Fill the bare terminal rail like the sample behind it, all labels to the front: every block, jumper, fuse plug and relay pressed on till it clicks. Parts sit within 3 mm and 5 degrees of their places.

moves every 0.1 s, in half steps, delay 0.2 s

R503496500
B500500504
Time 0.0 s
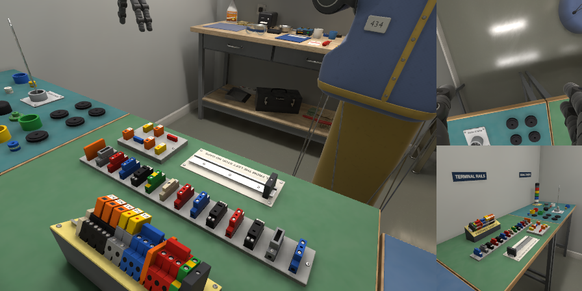C535 R423538507501600500568499427152t500408677i515590678m485590678e511429569

B500500514
B500500527
B500500540
B500500552
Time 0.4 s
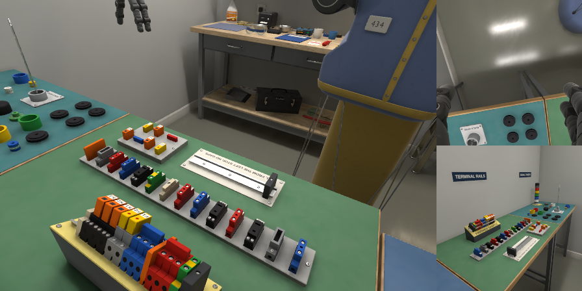C535 R421538501501600500570499429152t500408677i515590678m485590678e510429566

B500500562
B500500569
R506496501 B500500575
B500500575
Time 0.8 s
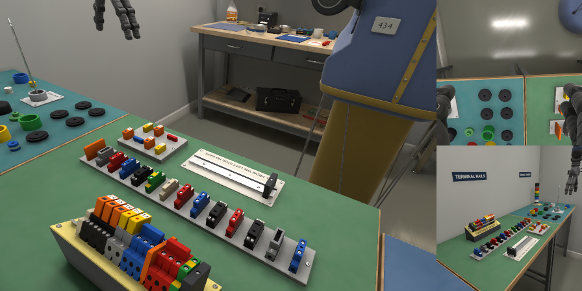C535 R419538461501600500581499441152t500408677i515590678m485590678e496429543

B500500575
B500500572
B500500566
B500500558
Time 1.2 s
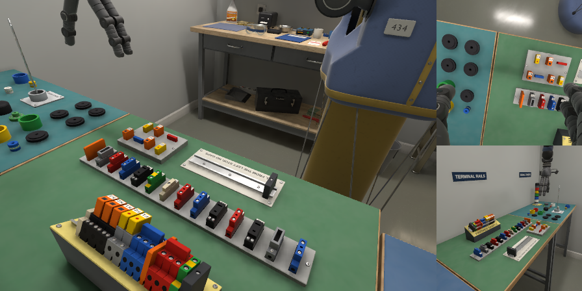C535 R425538409501600501592499461152t500408677i515590678m485590678e483429505

B500500546
B500500533
B500500520
hold
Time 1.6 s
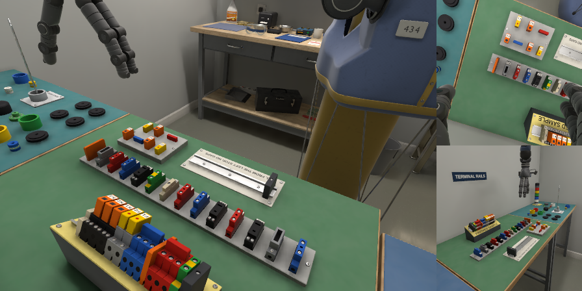C535 R437538373501600501597500475152t500408677i515590678m485590678e478429475

hold
hold
hold
R513494494500484500500t500502500i500498500m500498500e516472482
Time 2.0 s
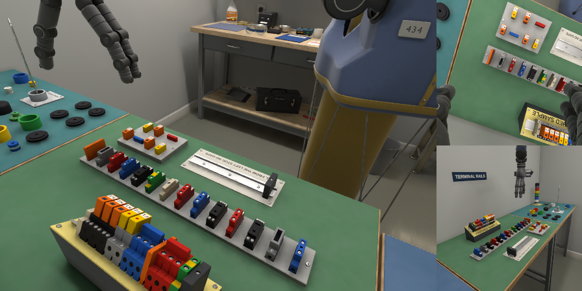C535 R439538368501600501597499478152t500408677i515590678m485590678e478429469

R527492489500468500500t500511500i500489500m500489500e527456476
R543488483501462502500t500512500i500488500m500488500
R555492479500462500500t500511499i500489499m500489499
R558496474497464500500t500508499i500490499m500490499
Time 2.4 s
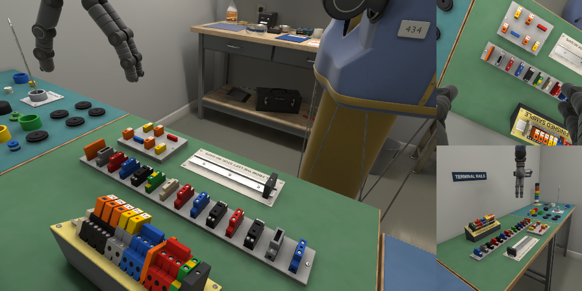C535 R442538366501600501600499492146t500415677i515583679m485583679e482423466

R563502473497464500500t500507500i500489500m500489500
R561514474500462500500t500506500i500488500m500488500
R557530475500462500500t500506500i500488500m500488500e487516477
R543546481499464498500t500507500i500488500m500488500e478530482
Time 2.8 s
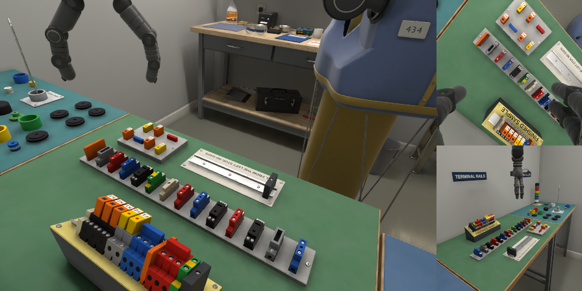C535 R455538361500600500598500520121t500426677i515570678m485570678e484419464

R533558487499462498500t500508500i500488500m500488500e478532482
R525564493499462498500t500508500i500488500m500488500
R521564494500462500500t500509500i500489500m500489500
R516564495500464500500t500509500i500495500m500495500
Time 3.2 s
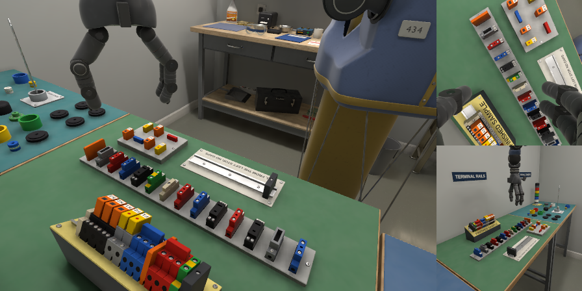C535 R463550357500600501588499547099t500434677i515555678m485555678e482422459

R515566496497464500500t500510500i500496500m500496500
R512568498497462500500t500510500
R508568501497462500500t500498500i500499500m500499500
R507568499500462500500t500509499i500490499m500490499
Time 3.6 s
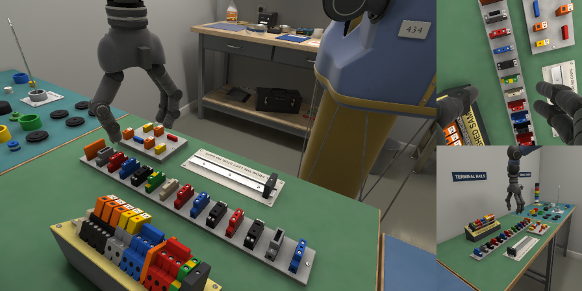C535 R466564356500600501572499569080t500445677i515548678m485548678e479427454

R507566499500464500500t500503500i500499500m500499500
R506560501498464501500t500505500
R504552502498464501500t500501500
R503540503498470501500
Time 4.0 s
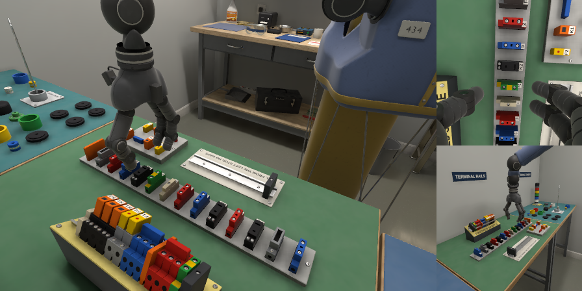C535 R467580355500600501551499586069t500451676i515543678m485543678e477431447

R503528500497480500500
R503514500499490498500
hold
hold
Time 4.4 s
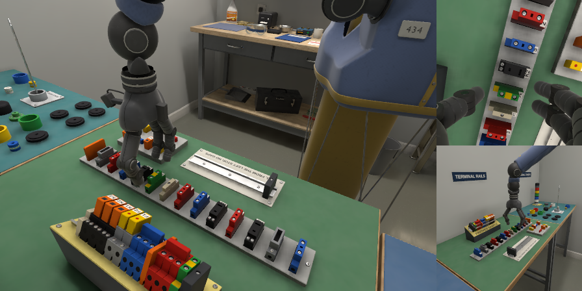C535 R467588355500600500533500594071t500452676i515546678m485546678e476435444

hold
hold
R504494502
R506492501
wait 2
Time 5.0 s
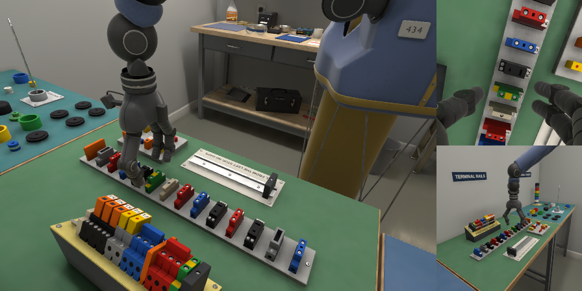C535 R467588355501600501532499595071t500452676i515546678m485546678e476435443

hold
R501518502498500501500
R500538503
R500544503
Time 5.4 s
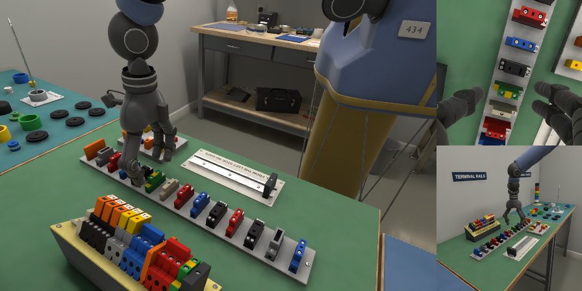C535 R467588355501600500532499595071t500452676i515546678m485546678e476435443

R501534502
R503518503
hold
hold
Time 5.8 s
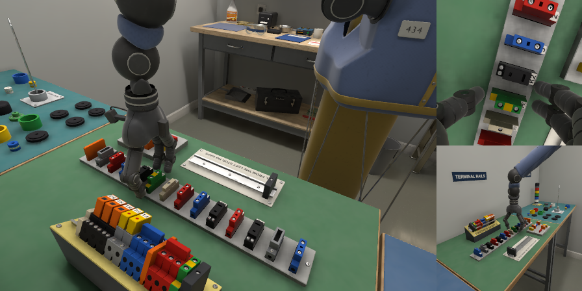C535 R467597355500600500532500595071t500452676i515546678m485546678e474439441

R503496500
Rt500512500i500513500m500489500
Rm500487500
hold
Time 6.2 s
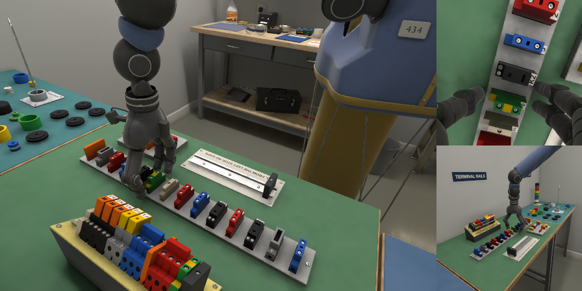C535 R467597355500600500532500595071t500452676i515546678m485546678e473440441

hold
Rt500504500m500494500
Rt500506500m500491499
Rt500508500m500488499
Rt500509499m500486497
Rt500510498m500484496
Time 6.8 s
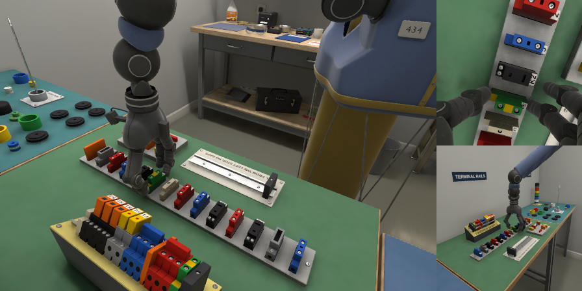C535 R467597355500600500532500595062t500463677i515558678m485535679e473440441

Rt500511497m500482495
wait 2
R504476502
R507454502
R525430503
R549424504
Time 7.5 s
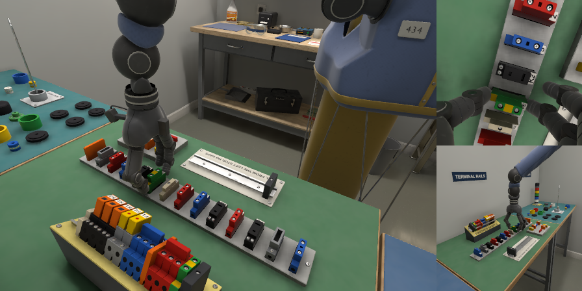C535 R467595355500600500532500595061t500463677i515558678m485534679e474439441

R578442501
R601470504
R608490503503498500500
R609496502
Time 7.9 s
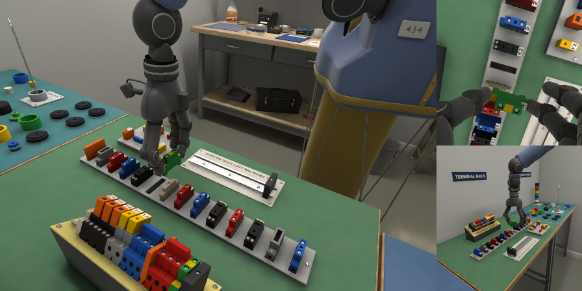C535 R479582356500600499533501595061t500463677i515558678m485534679e477431446

R613498504
R612498505499498498500
R612504505
R611512504
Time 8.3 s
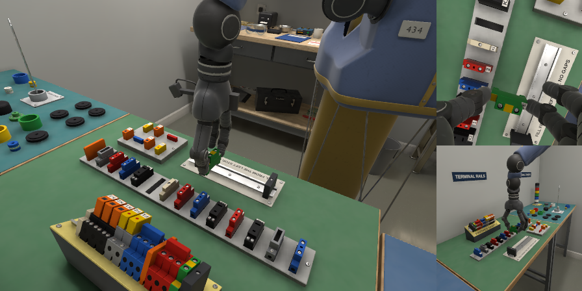C535 R502582357499600501532500595061t500463677i515558678m485534679e480428441

R602526503
R589540503
R559548504
R528546503
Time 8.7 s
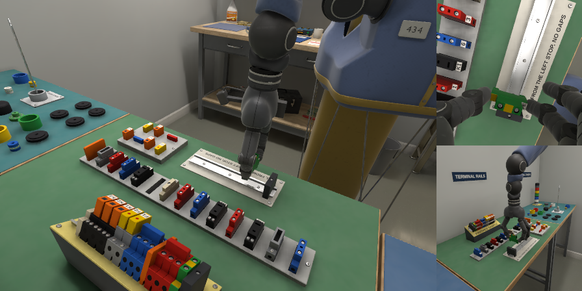C535 R525586358499600500531500595061t500463677i515558678m485534679e484426429

R510528502
R504508502
hold
hold
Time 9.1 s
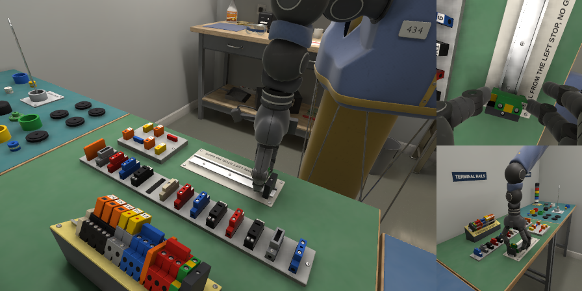C535 R530594358499600500531500595061t500463677i515558678m485534679e484430419

R505498496
R507500492501500502500
R508502494
R506504498
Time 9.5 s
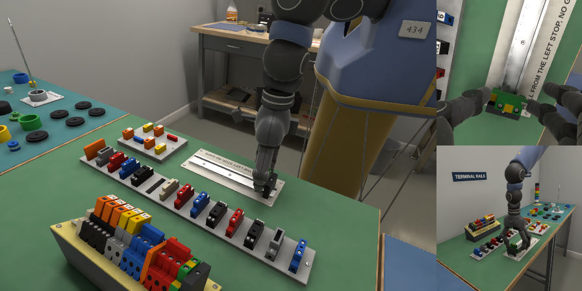C535 R531594357500600500531500595061t500463677i515558678m485534679e484430419

R504504499
R503502500
R503502500
R503502500
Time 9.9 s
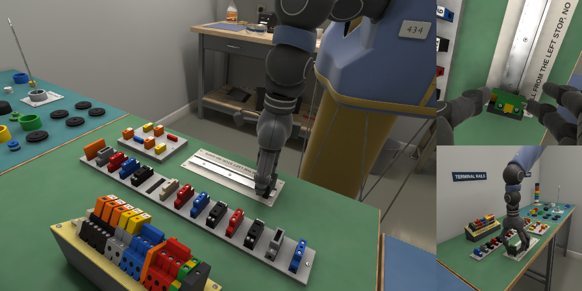C535 R531596357499600501531500595061t500463677i515558678m485535679e485431415

hold
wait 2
Rt500488500i500486500m500512500
Rt500481499m500520499
Rt500475498m500524499
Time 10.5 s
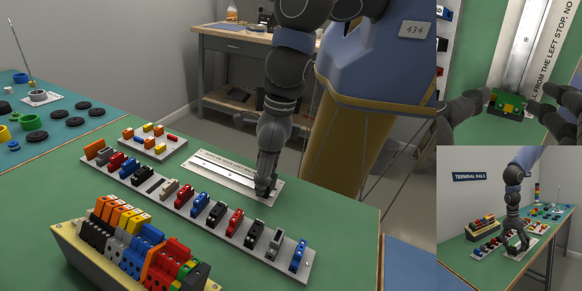C535 R531596357499600501531500595061t500463677i515558678m485534679e485431415

Rt500490499m500511499
Rt500504500m500497500
Rt500511501m500491500
Rt500510501m500492500
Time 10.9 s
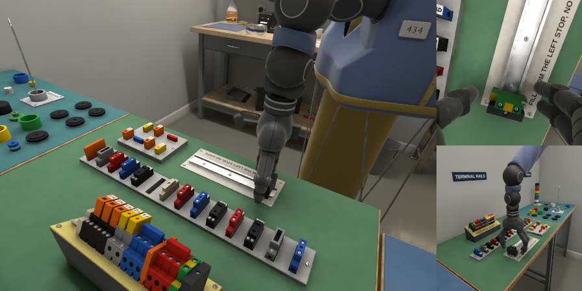C535 R531596357499600501531500595086t500442676i515545678m485555678e485431415

Rm500495500
hold
hold
hold
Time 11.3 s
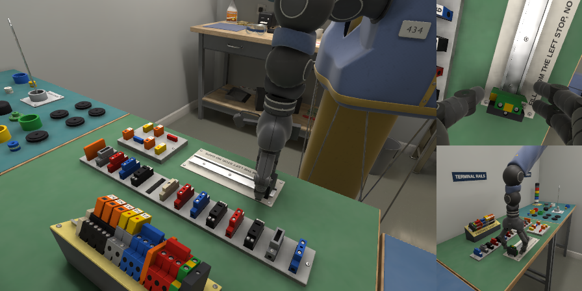C535 R531596357499600501531500595070t500453677i515545678m485546678e485431415

hold
R501482502
R501464502499502498500
R499452496
R495454491499502498500
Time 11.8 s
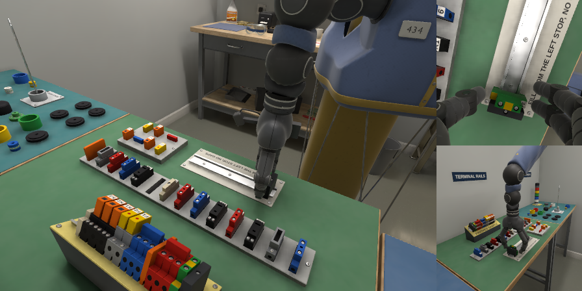C535 R531594357499600501531500595068t500454677i515545678m485545678e485431416

R487468472
R479486458
R480498459
R483504470
